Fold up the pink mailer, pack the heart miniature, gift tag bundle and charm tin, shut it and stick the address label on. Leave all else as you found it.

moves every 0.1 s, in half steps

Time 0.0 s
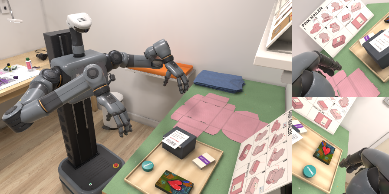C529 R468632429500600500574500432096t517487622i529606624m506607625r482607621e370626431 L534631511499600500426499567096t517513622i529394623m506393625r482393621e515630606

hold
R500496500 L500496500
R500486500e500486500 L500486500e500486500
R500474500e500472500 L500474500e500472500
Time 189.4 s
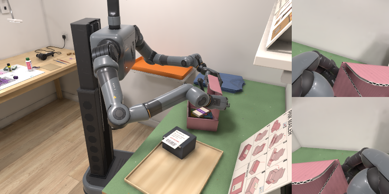C529 R589644493521560577597500474036t515520624i526574625m506572625r487540567e469629440 L597644541493560420400500508037t516480623i526427625m506427625r487460566e507633639

R505500514t501504500i499493500m500499500 L501500486t501496500i500505500m500501500
R509500511t502505500i499494500 L505500486i500505500
R509500511t501499500i499493500 L504500488t501501500i500505500
R507500510t502506499i500495499m500495499 L503502490t501495499i500503499m500505498
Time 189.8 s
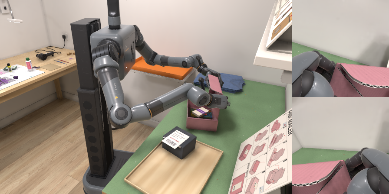C529 R591644495520560578597500474030t516522624i525566625m506572625r487540567e470630441 L598643538493560420400500508032t516479623i525433625m506428625r487460566e508633637

R506500509r500500498 L503502490i500501499m500505499r500500499
R506500509t502509499i500497499m500494499 L503500490t501493499i500500499m500505499r500500498
R506498509i500496499m500496499r500500497 L503500490t501496500i500501500
R506498509t501507499i500495499m500496499 L504500491i500502500m500502500r500500498
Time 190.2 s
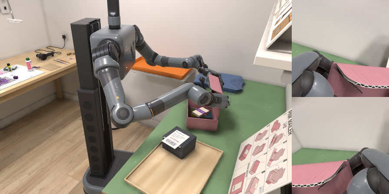C529 R592644497521560577597500474020t516528623i525564624m506565624r487540564e472631442 L598644536493560420400500508024t516473623i525434624m506433624r487460565e509634635

R505500506t501507499i500494499m500495499r500500498 L503500492t501498500m500502500
R505500506t500508498i500494499m500495499 L502500494t501497500i500502500m500503500
R504498505t500509498i500494499m500495499 L502500494t501496500i500503500
R504498505t501510497i500493498m500495499r500501499 L504500495t501495499m500503499
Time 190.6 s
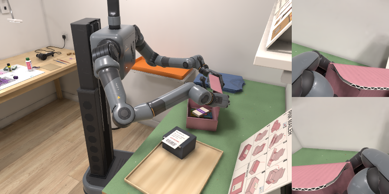C529 R593644498521560577597500474011t516533622i525560624m506561623r487540563e473631443 L599644535493560420400500508019t516472623i525436624m506435624r487460564e510634634

Rt501509498i500493498 L504500495t501493498i500504499m500504499r500500499
R503500502t501509498m500496499r500501498 Lt501492498i500504499m500504499
Rt501509498i500494499m500496499r500500498 L501500498i500504499m500504499r500499498
R502498501t501510497i500494499m500495499r500500498 Lt501493498i500504499m500504499r500500497
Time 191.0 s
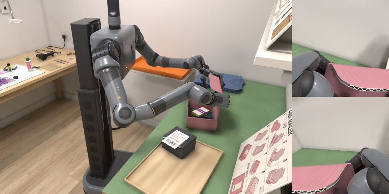C529 R594644498521560577597500474004t516536622i524557624m506558623r487541561e474631444 L599644534493560420400500508012t517468622i525439623m506438623r487459562e511634633

Rt501511496i499492498m500494498r500500498 L501498498t501492498i500504499m500504499r500499498
R502500501t501513496i499491498m500494498 Lt501492498i500504499m500505499r500499498
Rt502515495i499491497m500493497r500501498 Lt500492498i500504499
R500500500t502517494m500493497 Lt500492498i500505499m500505499
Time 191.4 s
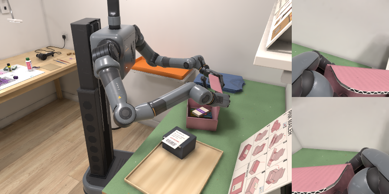C529 R594644498521560577597500474003t515536622i524555624m506556623r487542558e474631444 L600644534493560420400500508005t517464621i524442623m506441623r487458560e511634633

Rt502518493i499490496m500492497 L500498500t501491497i500505499m500505498r500500499
Rt502519493r500500499 Lt501490497i500506499m500506498
Rt503520492i499489495m500491496 Lt501488497i500506499m500507498r500500499
L500500500t501487496i499507498
R500500500 Lt502485495i499508497m500508497r500500499
Lt502483494i499510497m500510496
Lt502482494r500499499
R500498500 L498500499t502481493m500510496r500499499
Li499510496
Lt503479491i499512495m500512494r500500499
Lt502481493i499510496m500511495
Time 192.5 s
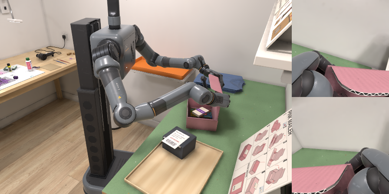C529 R594644498521560577597500474002t515536622i524555624m506556623r487542557e474631444 L600644534494560420400500508003t516463622i524444624m506443624r486457557e511634633

Lt503478491i499512495m500512494
Rt502515495i499492497m500493497 Lt502483494i499509497m500509496
R498498499t500504499i500498499m500498499 L499500502t501495498i500503499m500503499
Rt500499500i500501500m500501500 Lt500501500i500499500m500499500
Rt500499500i500501500m500501500 Lt500501500i500499500m500499500
R498500499t500499500i500502500m500502500 Lt500501500i500498500m500498500
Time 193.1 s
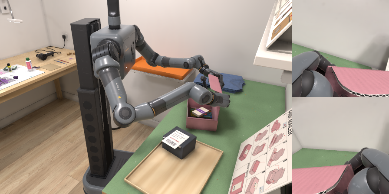C529 R594644498521560577597500474007t515533623i524557624m506558624r487542557e474631443 L600644534493560420400500508007t516465623i524442624m506441624r486457557e511634633

R498500499t500498500i500502500m500502500 Lt500502500i500498500m500498500
R498500499t501494500i501508500m500507500r500499502 L497500500t500506500i501492500m500493500r500501502
R497500500t502487500i501515500m500514500r500499505 Lt501514501i501485500m500486500r500501505
R494500501t503480500i502520500m500518500r500498506 L494500501t501522500i502481499m500480499r500501505
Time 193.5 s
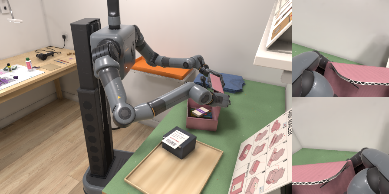C529 R593644498521560577597500474027t516524623i525568624m506568624r487541560e474631443 L599644535493560420400500508028t516475623i526431624m506431624r487458560e511634633

R493500503t503474499i502519500m500518500r500499506 L493500500t502527499i502480500m500480500r500501505
R493500503t503472498i502517501m500517501r500499504 L493500500t502530497i502483500m500483500r500501505
R493500503t502471496i502516500m500517500r500500503 L494500501t501530496i502484501m500485501r500501505
R494500501t500487499i501513500m500514500 L494500501t500511500i501488500m500488500
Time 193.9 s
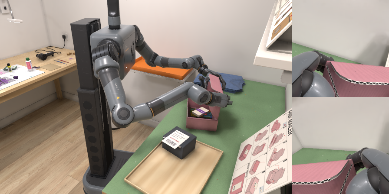C529 R592644498521560577597500474083t519491621i528591625m506590625r487540566e472631443 L598644535494560420400500508086t518511621i528408625m506408625r487460566e509635634

R494500501t498501502 L494500501t499497502
R493500503t498508503 L493500500
R492500501t499507502 L492498501i500499500m500499500
R493500500t500505501 L493498503
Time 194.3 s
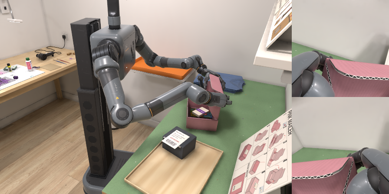C529 R590644499521560577597500474083t517496624i528596625m506596624r487540566e471632443 L596643535494560420400500508084t517504623i528404624m506403624r487460567e508635634

R494500498t500502500 L496500502t500499500
R496500499 L496502502
R496500499 L495500504
R494500498 L494500505
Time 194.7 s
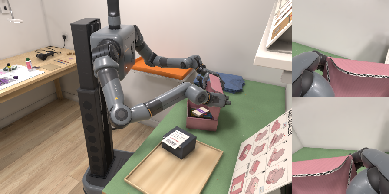C529 R589644498521560577597500474082t517498623i528596625m506596624r487540566e470632443 L595644536494560420400500508083t517503623i528404625m506403624r487460567e507635635

R494500495 L495500506
R495500494 L496498505
R496500492 L498498506
R495500489 L499500512
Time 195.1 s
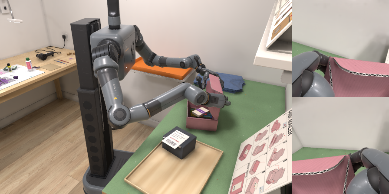C529 R588644497521560577597500474082t517497623i528596625m506596624r487540566e469631442 L595643537494560420400500508083t517503623i528404625m506403624r487460567e507635636

R495498486 L500500517
R493498483 L499500522
R492500474 L500500527
R489500467 L501500533
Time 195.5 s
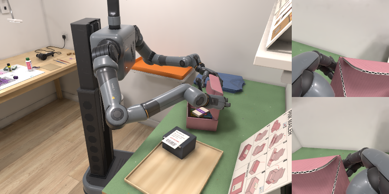C529 R587644492521560577597500474082t517497623i528596625m506596624r487540566e467630440 L595644542494560420400500508083t517503623i528404625m506403624r487460567e505634640

R489500457 L501498543
R485494452497500500500e480474470 L505504551500504500500
R482470447486500505500 L525520560502518501500
R483444455473498510500 L549538558502530501500
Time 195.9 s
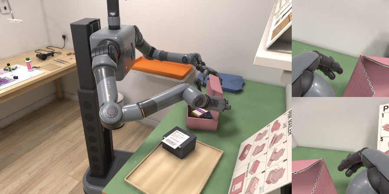C529 R583639481519566573597501474082t517497623i528596625m506596624r487540566e463624434 L598647554486561422401500517083t517503623i528404625m506403624r487460567e505627647

R497420488463494520500 L574546527499534502500
R510406520459488529500 L587554489496534502500
R517410537461486531500e611428504 L579552469497530500500
R517426542467488528500e607444523 L561546460497524500500
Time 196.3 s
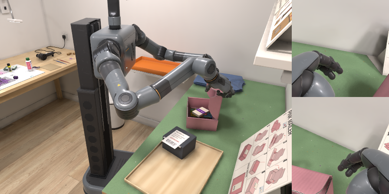C529 R584622485499585553597514480082t517497623i528596625m506596624r487540566e478609430 L614658551467558425408500540083t517503623i528404625m506403624r487460567e523623634

R513436547470488525500e603442532 L548540461500520500500
R513442557468488527500 L537540455500518500500
R523458584466486530500 L517542436500510500500
R532476612463484530500 L497546419
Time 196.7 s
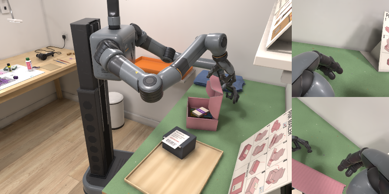C529 R588612499475592531594531484082t517497623i528596625m506596624r487540566e502596440 L619666538458556429414500550083t517503623i528404625m506403624r487460567e535620613

R535488629463484530500 L487546419503500500500
R532496629466484527500 L485536435
R528500612472486522500 L490518463
R521500584478490516500
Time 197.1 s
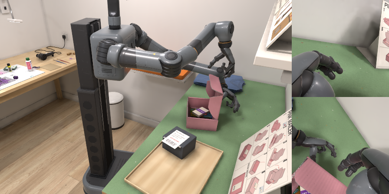C529 R594611524454589506587546485082t517497623i528596625m506596624r487540566e523583469 L617672527458557429414500551083t517503623i528404625m506403624r487460567e536621603

R510500544487496508500 L498500496
hold
hold
hold
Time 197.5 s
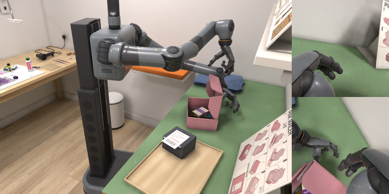C529 R595611527453588502587547484082t517497623i528596625m506596624r487540566e525580478 L616672526459557429414500550083t517503623i528404625m506403624r487460567e535622603

hold
hold
R500500503 L502498504
R500500503 L501498506
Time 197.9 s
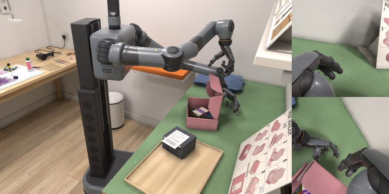C529 R595611527453588502587547484082t517497623i528596625m506596624r487540566e525580478 L617672527459557429414500550083t517503623i528404625m506403624r487460567e535621603

hold
hold
R499504502 L498500499
R499528502 L493502493
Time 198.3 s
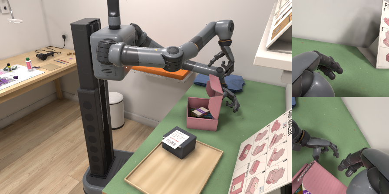C529 R595612527453588502587547484082t517497623i528596625m506596624r487540566e525580478 L616672527459557429414500550083t517503623i528404625m506403624r487460567e535622604

R500556503 L487504488498502499500
R502568501 L489504487
R499564502 L495500494500502500500
R490542503500500503500
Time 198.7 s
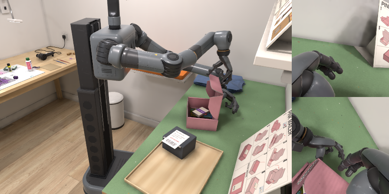C529 R595626528452588502587547484082t517497623i528596625m506596624r487540566e524587477 L614673525458557430414500551083t517503623i528404625m506403624r487460567e534623604

R482518504
R479508505e498504486
R479508502 L500500500
R475510504
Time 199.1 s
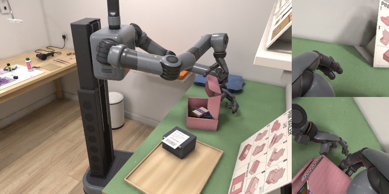C529 R591628529452588502586548484082t517497623i528596625m506596624r487540566e524589474 L614673525458557430414500552083t517503623i528404625m506403624r487460567e535623604

R472512504
R466512505
R464512506500500497500
R464516506499500494500
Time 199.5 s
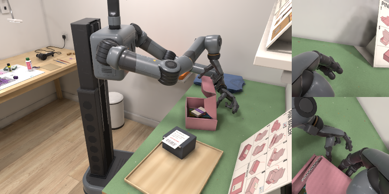C529 R584631530454589502587546484082t517497623i528597625m506596624r487540566e522593470 L615673525458557430414500552083t517503623i528404625m506403624r487460567e535623604

R464518506497500493500
R466518505497500490500
R471516506498500489500
R480510503m500500501
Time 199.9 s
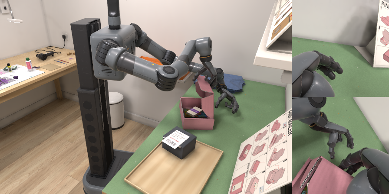C529 R577634531461592500591539483082t517497623i528596625m506597624r487540566e519597465 L614673525458557430414500552083t517503623i528404625m506403624r487460567e535623604

Rr500500501
hold
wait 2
Rm500498500
L500500497
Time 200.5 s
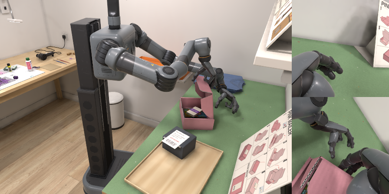C529 R577634531461592500591539483083t517497623i528596625m506597625r487540567e518597464 L614673525458557430414500552083t517503623i528404625m506403624r487460567e535623604

hold
hold
Rt500500501
Rm500498500
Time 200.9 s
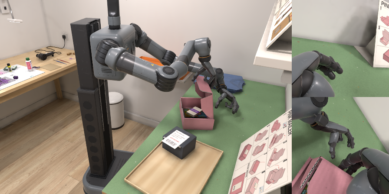C529 R577634531461592500591539483084t517496624i528596625m506597625r487540567e518597464 L614673525458557430414500552083t517503623i528404625m506403624r487460567e535623604

Rt500501501 L499498504t500496500i500503500m500503500
Rt500501500i500499500m500499500 L492490531502500497500t500490500i499509500m500509500
Rt500506501i500497501m500498500r500500499 L483480561506502492500t500487500i499512500m500512500
Rt500508501i500496501m500497500r500500497 L475474583507502487500t500487500i499512500m500512500
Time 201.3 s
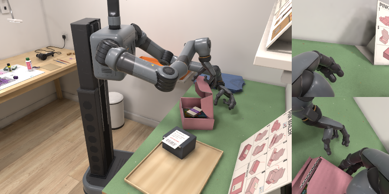C529 R577634531460592500590539483083t516496624i528595625m506597625r487540566e518597464 L612670534460561432415503552063t517493623i527414625m506413624r487460567e532625612

Rt500507501 L471470590507502487500t500498500i500501500m500503500e461502598
Rm500497500r500500497 L470468592508504489500t500491500i500504500m500504500r500500499
Rt501506501i500497500m500496500r500500497 L468468593508506486500t499500500r500501500
Rt501507501i500496500r500500497 L452472584504518471500t500496500i500505500m500505500r500501500
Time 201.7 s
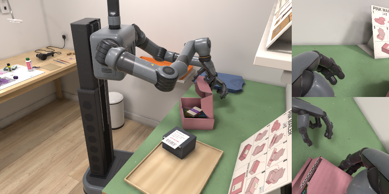C529 R577634531461592500591539483081t516497624i528594625m506596624r487541563e518597464 L606664554466570437417510555052t517487624i527419625m506418625r487460566e523624632

Ri500497500r500500497 L431478571501532454500t500496500m500503500r500500501
Rt501505501i500498500m500497500r500500497 L414486551497546439500t501483498i499508500m500508499r500499498
Rt501504500i500499500m500498500 L405492535494554429500t500499500i500501500m500501500r500499500
Rt500502500m500499500r500501498 L401494527492558425500i500501500
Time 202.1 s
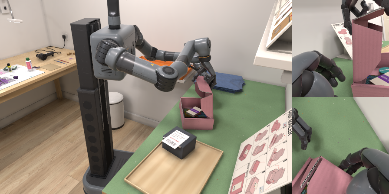C529 R577634531460592500591539483081t517498624i528595625m506596624r487541560e518597464 L588661565483581443453544577039t517479623i526423625m506423624r487459566e507627645

Rt500501500i500499500r500501500 L402496523492558425500i500498500
Rr500500501 L409506503493550438500m500499500
Rt500500501i500500501m500500501r500500502 L418514480494536456500
Rr500500503 L437522461496520478500e469512502
